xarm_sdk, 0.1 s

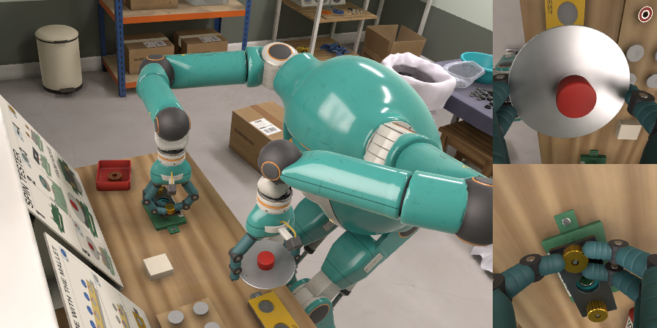R 484 -31 40, 1 0 -100, 96 -28 1, 15, tips 0 -17 130, 12 15 131, -12 14 131. L 414 273 128, 0 0 -100, 100 0 0, 93, tips 0 58 145, 12 -54 147, -12 -51 147. Base. Camera 804 803 797, -43 -70 -56, -88 46 10
right.set_servo_cartesian([483.7, -31.0, 40.2, 179.4, -0.2, 73.8])
right.set_gripper_position(99)
right.move_thumb(0.0, -17.3, 129.5)
right.move_index(11.5, 15.2, 130.9)
right.move_middle(-11.5, 13.9, 130.8)
left.set_servo_cartesian([414.2, 273.1, 127.7, 179.9, -0.2, 89.8])
left.set_gripper_position(626)
left.move_thumb(0.0, 57.6, 145.5)
left.move_index(11.5, -53.6, 146.6)
left.move_middle(-11.5, -51.2, 146.9)
base.move(0.0, 0.0, 0.0)

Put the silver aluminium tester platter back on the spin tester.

right.set_servo_cartesian([482.8, -29.0, 40.2, 179.8, -0.4, 66.8])
right.set_gripper_position(2)
right.move_thumb(0.0, 3.7, 115.5)
right.move_index(11.5, -3.7, 119.9)
right.move_middle(-11.5, -3.1, 118.8)
left.set_servo_cartesian([414.1, 273.4, 128.1, 179.9, -0.3, 89.8])
left.set_gripper_position(525)
left.move_thumb(0.0, 41.4, 145.9)
left.move_index(11.5, -39.2, 147.7)
left.move_middle(-11.5, -44.2, 147.6)
base.move(0.0, 0.1, 0.0)
